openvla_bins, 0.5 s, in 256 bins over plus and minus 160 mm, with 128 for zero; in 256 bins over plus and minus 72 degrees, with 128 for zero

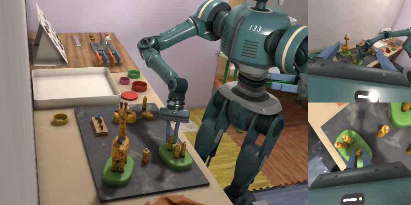R 64 143 1380, -12 99 2, -99 -12 -1, 16. L 383 -68 1155, -95 -15 25, 29 -30 91, 110. Base. Camera 845, 9 -88 -46

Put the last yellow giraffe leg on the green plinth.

129 119 124 128 128 128 62 128 128 128 128 128 128 255 128 128 128
